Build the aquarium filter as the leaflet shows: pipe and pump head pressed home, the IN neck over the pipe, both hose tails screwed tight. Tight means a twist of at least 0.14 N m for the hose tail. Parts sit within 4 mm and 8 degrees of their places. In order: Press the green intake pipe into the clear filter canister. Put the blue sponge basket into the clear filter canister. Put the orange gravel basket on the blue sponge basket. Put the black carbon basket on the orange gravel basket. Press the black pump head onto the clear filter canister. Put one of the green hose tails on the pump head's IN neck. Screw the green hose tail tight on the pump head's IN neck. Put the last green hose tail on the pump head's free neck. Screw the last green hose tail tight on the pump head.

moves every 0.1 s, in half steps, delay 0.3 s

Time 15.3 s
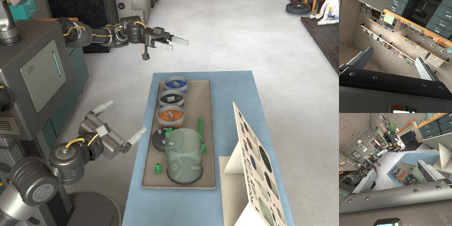C537 R462630423553507585575543450110e380664342 L500634536584507446551524582110e422660626

hold
R500494500 L500494500
R500480500e500480500 L500480500e501480502
R500462500e500462500 L500462500e501462502
R500446500e502448499 L498446501e501446502
R498446501e503448501 L497446499e504444502
R500452500e500452500 L500450500e500452500
R500468500e494464502 L502468499e495470496
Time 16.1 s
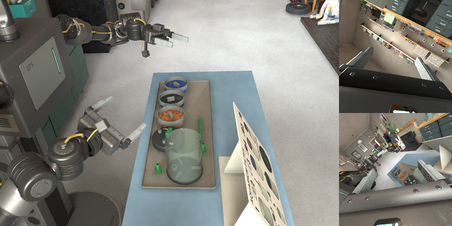C537 R462626423553507585575543450110e380660342 L500629536584507446551524582110e422657627

hold
hold
hold
hold
hold
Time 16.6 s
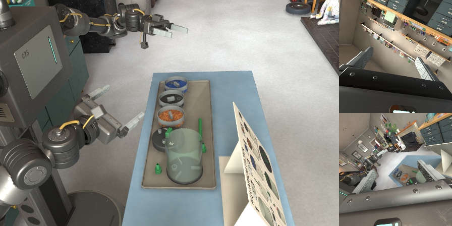C537 R462617423553507585575543450110e380650342 L500621536584507446551524582110e422647626

hold
B505500493
B512500483
B516500476
B512500482
hold
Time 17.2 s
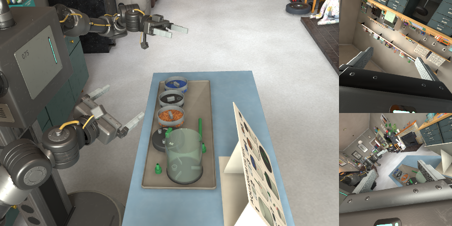C537 R461617422554507584575542449110e379651341 L501621534583507445552524582110e427647625

hold
hold
hold
hold
L505502497
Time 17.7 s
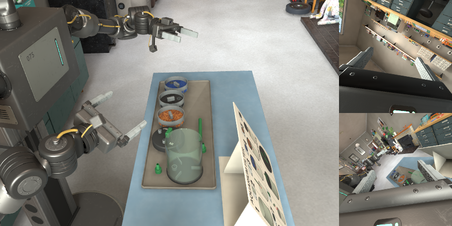C537 R464618415557507582572543446110e377651339 L508621527581507442555524580110e434648621

hold
hold
hold
hold
hold
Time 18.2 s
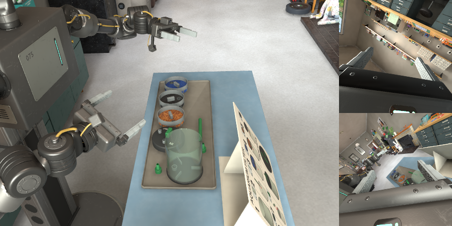C537 R463617416557507582572543446110e378651339 L507621527581507442555524580110e434647622

R495510489498502501500 L504512488496504508460
R488520479495506503500 L505526472488508518460
R479540459490512507500 L511550446476516539460
R474558440488516511500 L516572424467522554460
R467572428486518512500 L515592409463526569461
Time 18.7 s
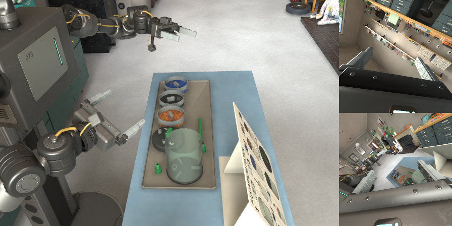C537 R463618416557507582572543446110e377650339 L507622527581508441555526579107e434647622

R466576426485518513500 L509604407463526574500
R468582432484518516500 L503608413467522579500
R472588442483518517500 L497612422472518583500
R476598451484518519500 L493616434479514585500
R481604458482520520500 L491622445484510589500
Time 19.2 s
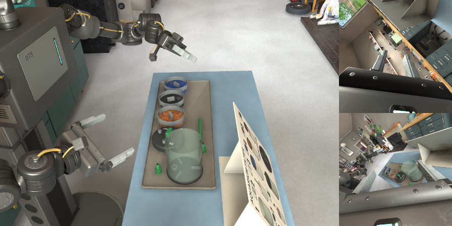C537 R456633400567521571560542432110e353645335 L511642508559524423543571556039e444655609

R481604462483518521500 L492624464491504589500
R481598465482518520500 L494624485497498592500
R484578473487514516500 L498622511505492591500
R489554481491510511500 L503618537511484590500
R496526491495504506500 L513608564517478585500
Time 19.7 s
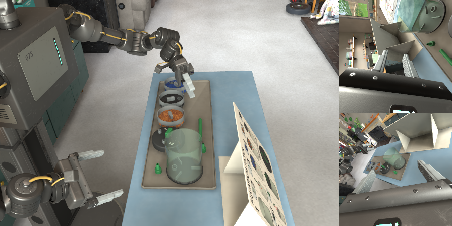C537 R451656389571540557543540419110e342644336 L509670494528543414487590541039e452660596

L520596586521472580500e533460495
Re501506502 L530574603524466573500e538436510
L533554611526458570500e540422519
L533534608525450568500e536424517
L529518592521446563500e528434510
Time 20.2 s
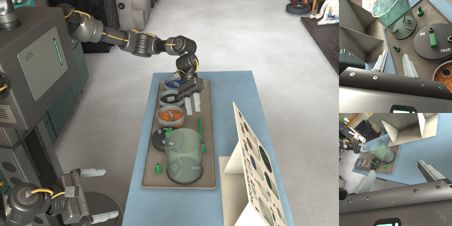C537 R449666386571548550535537414110e340645337 L512696506504563422426554540039e459654593

L523510569517454549500e521448505
L515506546512466535500e516464501
L506502523e508480502
L503500508503494508500
L500500500
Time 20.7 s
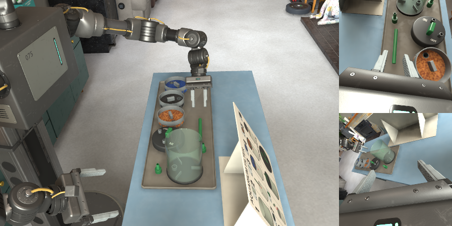C537 R449665386572548550535537414110e340645337 L518702528497574433401505511039e465639596

hold
hold
L499508496499500498490
L499518491
L496536483
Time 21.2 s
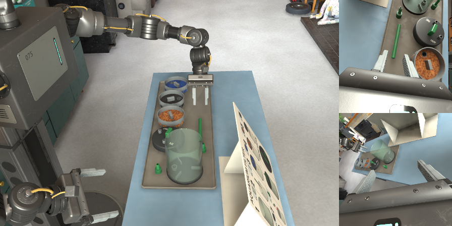C537 R449665386571548550535537414110e341645337 L519702530495575434400499506039e465638595

L497550478
L497558478
L496556481502500499500
L498550489
L498540494
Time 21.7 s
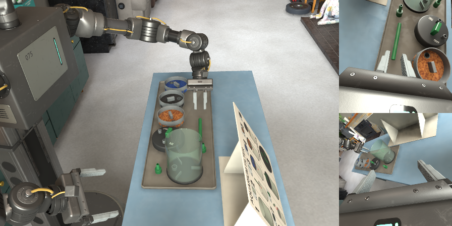C537 R449665386571548550535537414110e341645337 L518710526496575434400500506029e465643592

L500528500500500500500
L500520500
hold
hold
hold
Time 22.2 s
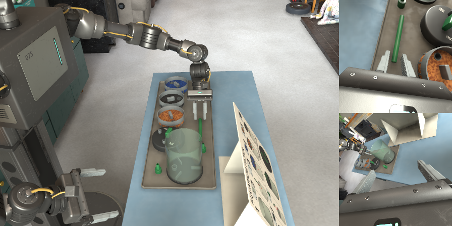C537 R449665386571548550535537414110e341645337 L518719525496575435400500506029e466647588

L498500501500500500470
hold
L500500500
hold
hold
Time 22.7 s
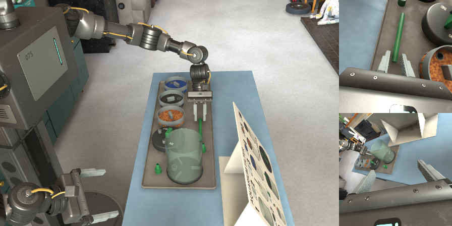C537 R449665386571548550535537414110e341645337 L518720524496575435400500506014e466647588

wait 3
L500486500
L500470500
L501442502
L498426501
L500430500
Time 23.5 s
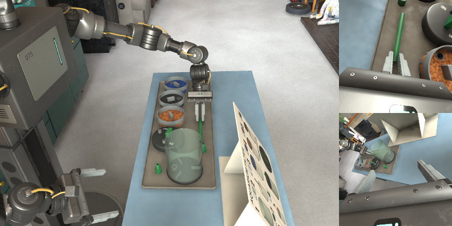C537 R449665386571548550535537414110e341645337 L518719524496576435400500506013e466646589

L499450498
L500476500
L500490500
hold
hold
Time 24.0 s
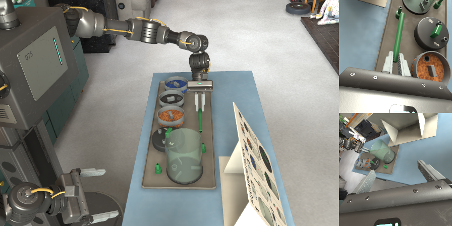C537 R449665386572548550535537414110e341645337 L518705524496576435400500506013e466641593

L496490491498510494500
L492480481499524484500
L484462463496546469500
L478450447494564456500
L472438434491578448500
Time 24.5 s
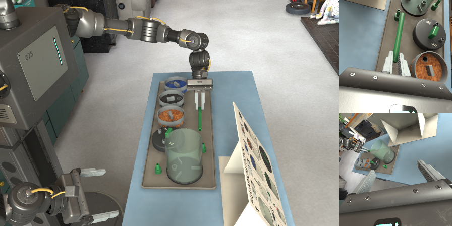C537 R449665386571548550535537414110e341645337 L517703523495575434401504513013e466640593

L468432429489584445500
L467430428485586443500
L470432428482588442500
L471432430479586444500
L471432430477584445500
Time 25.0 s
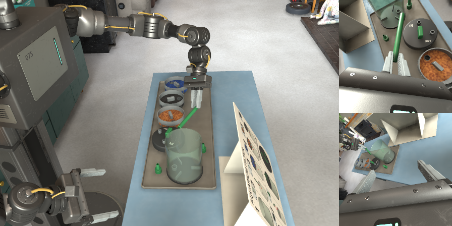C537 R449665386571548550535537414110e341645337 L511689508486574435435543563013e471633589

L468432429476582444500
L467430428473584443500
L468432429470582443500
L470430428467582445500
L471432430464580445500
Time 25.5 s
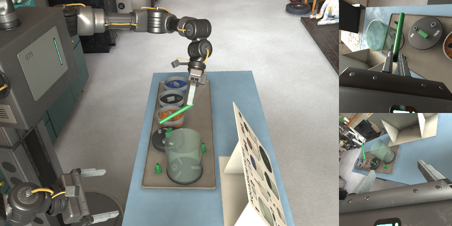C537 R449665386571548550535537414110e341645337 L504673492474572435513569571013e477623579

L471430430463580443500
L470430431460580442500
L468432429459580443500
L470436428458578442500
L471446430456574440500
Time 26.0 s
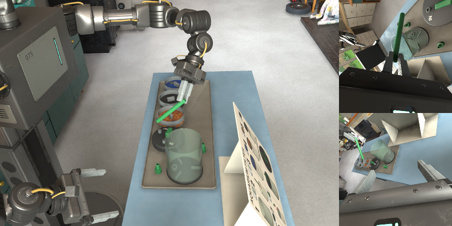C537 R449665386571548550535537414110e341645337 L497657475464568436578560520013e482612568

L473464433458568442500
L478490443463560446500
L483526458472544459500
L490560475483526475500
L496586491490510490500
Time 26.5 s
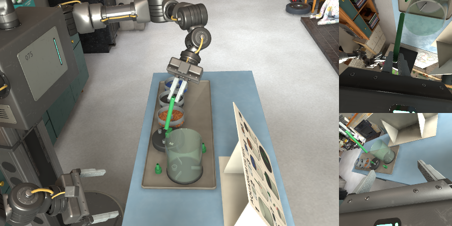C537 R449665386571548550535537414110e341645337 L491647460458565437590519460013e484604558

L501598497
L501604502
L500600500
L498586501
L498570501
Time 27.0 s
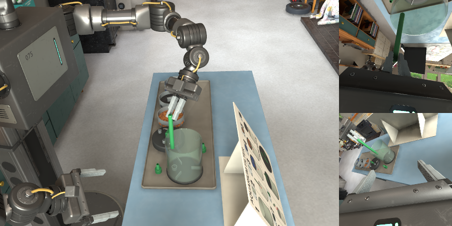C537 R449665386571548550535537414110e341645337 L489663456458565437583500444013e484610554

L501546502
L501526502
hold
L500502500
hold
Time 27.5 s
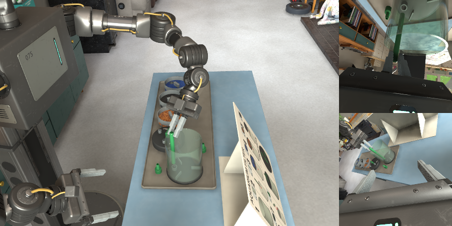C537 R449665386571548550535537414110e341645337 L489681456458565437583500444013e483621552

L500500500
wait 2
L498502501502500499500
L499504503
L501508502
L501514502
L500520500
L500522500
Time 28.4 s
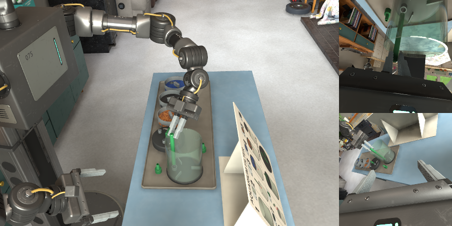C537 R449665386571548550535537414110e341645337 L489681456458566437583500445013e483621552

L500522500
L498520501
L498520501
L501516502
L500514500
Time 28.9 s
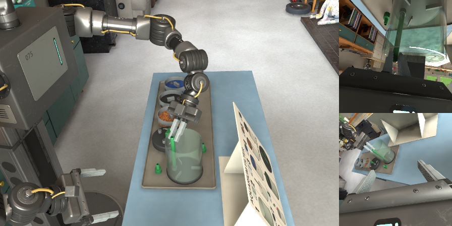C537 R449665386571548550535537414110e341645337 L490686456458566437583500444013e483623551

hold
L500512500502500499500
L501510502
L501504502
hold
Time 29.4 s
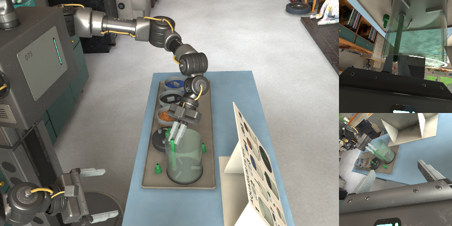C537 R449665386572548550535537414110e341645337 L489688456458565437583499444013e482625550

L501502502
hold
hold
R500500500 L500498500
L501494502
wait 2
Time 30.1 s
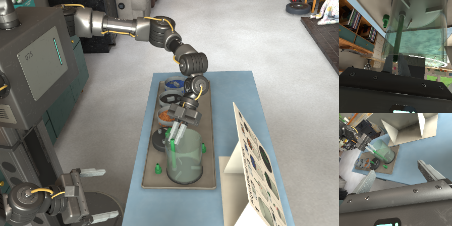C537 R449665386571548550535537414110e340645337 L489688456458565437583499444013e482625551

hold
L498498501
L500500500499500498514
L500502500499500498507
hold
L498502501
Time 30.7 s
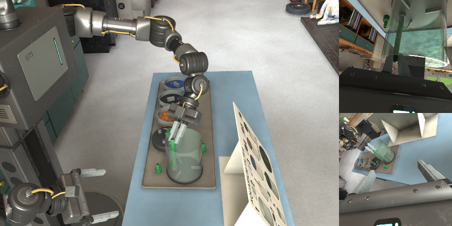C537 R449665386571548550535537414110e340645337 L489688456458566437583500444013e483624550

hold
hold
hold
hold
L500484500
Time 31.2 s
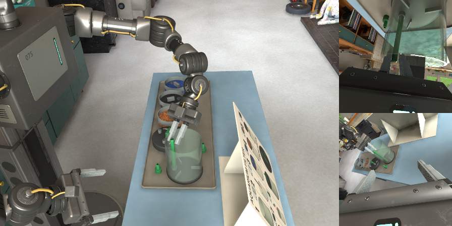C537 R449665386571548550535537414110e340645337 L489688456459566437583499444020e483624551

L499466503501498502517
L500442514509490506500
L498436533518480512500
L500444560532460522500
L500468585543444531500
L502488601551430535500
L499502605551426535500
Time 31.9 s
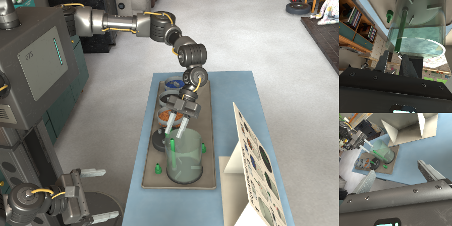C537 R449666386571548550535537414110e340645337 L490679458460568438586505450037e483620554

L498514606550420534500
L498522606548418530500
L499524608545416527500e480492567
L500524607541414525500e479482565
L500524607538412523500e474472569
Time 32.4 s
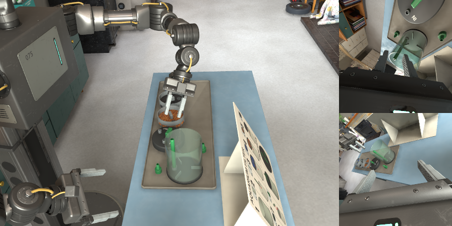C537 R449665386571548550535537414110e340645337 L489676483474582449590540517037e480617575

L499524608535408519500e477468565
L499524608533406516500e473470563
L500522607531406513500
L500524609527404511500e469482558
L500522609522404507500e468482559
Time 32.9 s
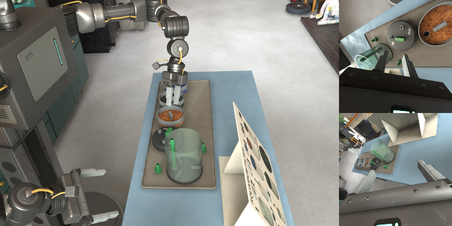C537 R449666386571548550535537414110e341646337 L489682509489593464544537582037e474611591

L500522609518402502500e465488558
L499522608516402499500e463488555
L499522608512400496500e461490553
L500520607508400494500e460494552
L500520607506402491500e456506552
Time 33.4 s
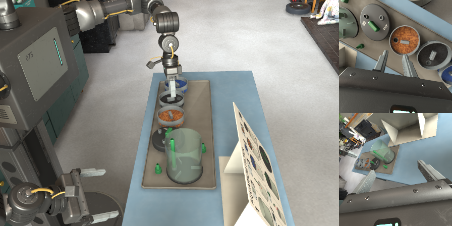C537 R449665386571548550535537414110e340645337 L489688534506598480469521593037e465608605

L502522608504402488500e454512549
L502520608500402483500e450512551
L500520609496402481500e445510550
L499520608493402476500e442514550
L499518608489404474500e436510549
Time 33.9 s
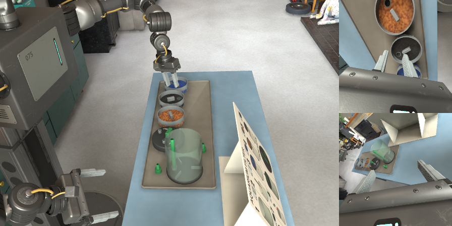C537 R449666386571548550535537414110e340645337 L490692557520598495416520550037e457608615

L498518603488410472500
L499516598487416470500
L499512576489436476500
L499508552490456482500
L501504526496478491500
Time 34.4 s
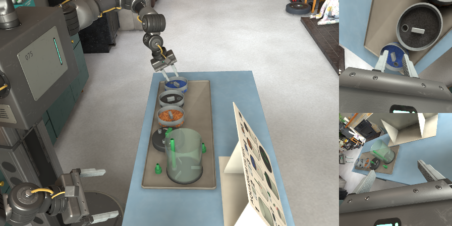C537 R449665386571548550535537414110e340645337 L490697585537592513414540469037e440611628

hold
hold
hold
hold
L500504500498500504500
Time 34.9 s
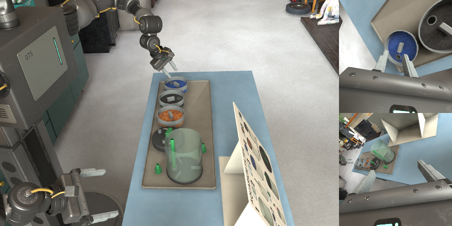C537 R449665386571548550535537414110e340645337 L490699594543588520430546445037e435612631

L503508501495500511500
L506516501491500518500
L507520503488500528500
L508526504485500532500
L509526503485500535500
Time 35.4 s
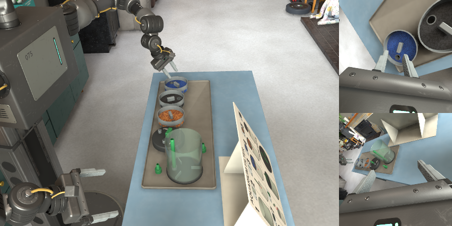C537 R449665386571548550535537414110e340645337 L490700594537591517427540444037e436612631

L508526502483500536500
L507524503485500535500
L507528503486500529500
L506530501489500522500
L503534501493500515500
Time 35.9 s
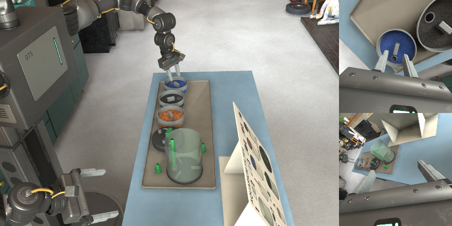C537 R449665386571548550535537414110e340645337 L492706595511599505420512441037e442612627

L501532502
L498528501
L498520501
hold
hold
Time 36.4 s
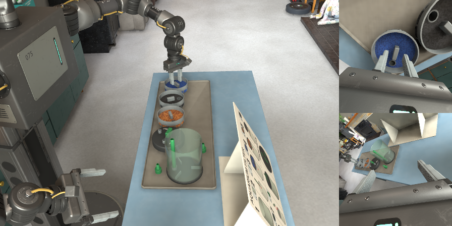C537 R449665386571549550535537414110e340645337 L493714595499600500420499441037e447616623

hold
L500500500500500500462
hold
hold
hold
hold
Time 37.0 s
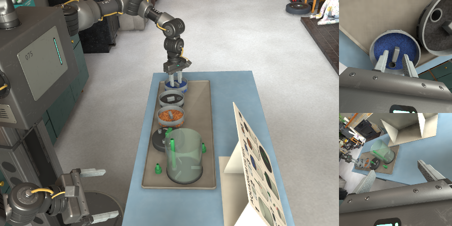C537 R449665386571548550535537414110e340645337 L493715595500600500420500441026e447616623

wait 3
L500486500
L500468500
L500440500
L500424500
L500430500
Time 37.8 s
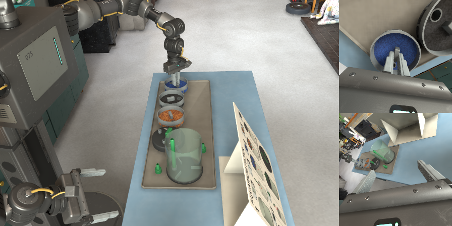C537 R449665386571548550535537414110e340645337 L492715595500600500419500441011e447616623

L500448500
L500474500
hold
hold
hold
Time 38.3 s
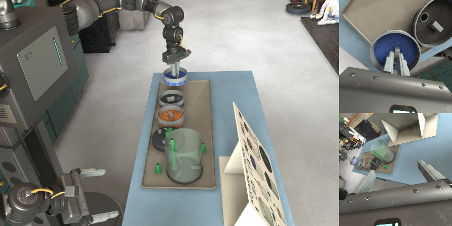C537 R449665386572548550535537414110e340645337 L492699595500600500420500441011e445610625

hold
L501494484500498500500
L501490466500494500500
L502480433500490500500e533480477
Re502500499 L503474406500484500500e549464462
Re502498499 L505466385500480500500e564450444
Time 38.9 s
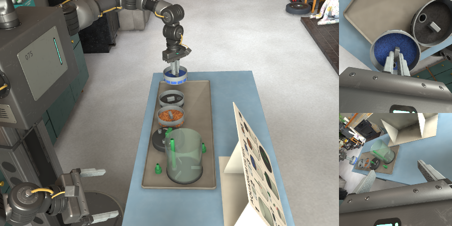C537 R449665386571548550535537414110e340645337 L493698593500600500420500439011e446610624

L505464377500478500500e569450431
L506464375500478500500e568454426
L506466375498478501500e567454417
L506466375498476501500e564456413
L504466376498478501500e559462406
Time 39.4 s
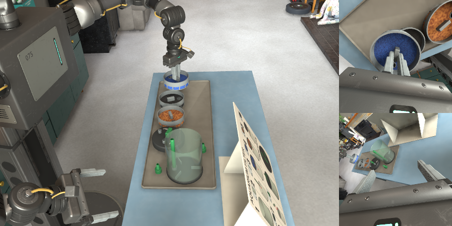C537 R449666386571548550535537414110e340645337 L494691567500600500431500428011e460601612

L503464374500478500500e553470405
L505464373500478500500e549466398
L506464375500476500500e543458390
L506466375498476501500e536462390
L506466375498478501500e530474392
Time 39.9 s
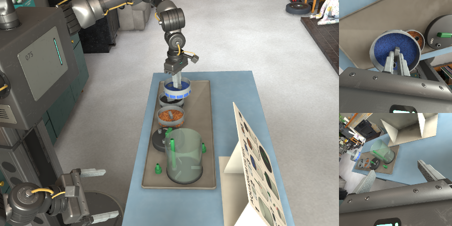C537 R449666386571549550535537414110e341645337 L495683538500600500445500416011e473592589

L505466373500478500500e524480391
L504466376500478500500e519484390
L504466376499478498500e512484387
L506470375499478498500e507488386
L505476373500478500500e500492381
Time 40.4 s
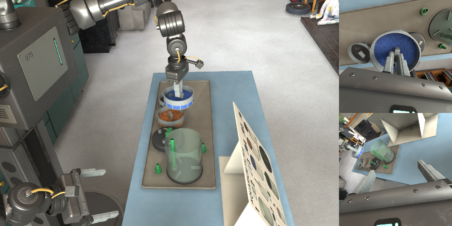C537 R449665386571549550535537414110e340645337 L496675508499600500462500408011e480585563

L505486373500478500500e494500375
L505492370500478500500e486504374
L506496372499476498500
L505498377499478498500
L503504396499480498500
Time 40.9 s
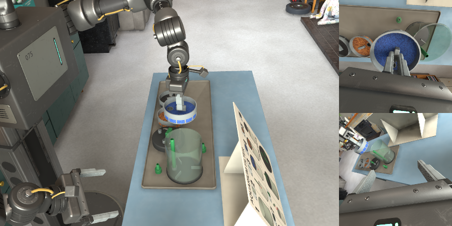C537 R449666386571549550535537414110e340645337 L498670478499600500480500402011e480584533

L503512423500486500500
L503516459
L503514483
hold
L499502503499500498500
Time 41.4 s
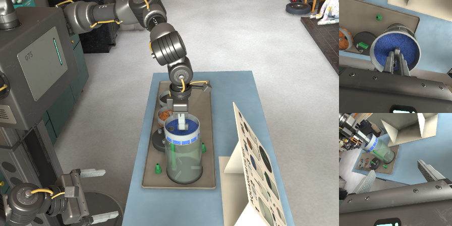C537 R449666386572548550535537414110e340645337 L498672455499600500493500400011e474588510

hold
hold
hold
L502502499
L503504501
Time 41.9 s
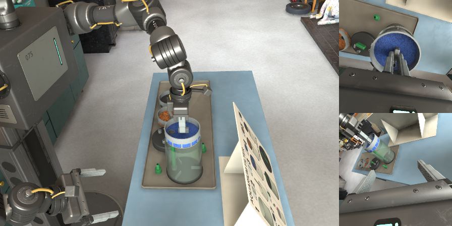C537 R449665386571548550535537414110e340645337 L499673455500600500494500400011e474589510

L500510500
L500514500
L500520500
L502526499
L500538500
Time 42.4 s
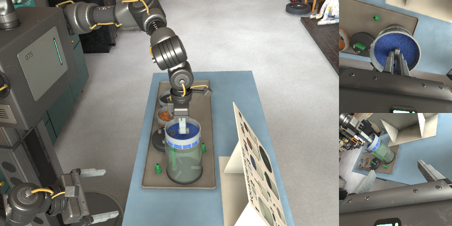C537 R449665386571548550535537414110e340645337 L499675455500600500494500400011e474590509

L500552500
L500566500
L500574500e504546495
L500578500e502544492
L500578500e499556491
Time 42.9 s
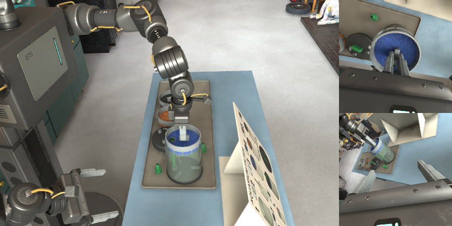C537 R449665386571548550535537414110e340645337 L499685455500600500494500400011e475597508

L500578500e495566493
L500572500
L500560500
L500546500
L500528500e494528499
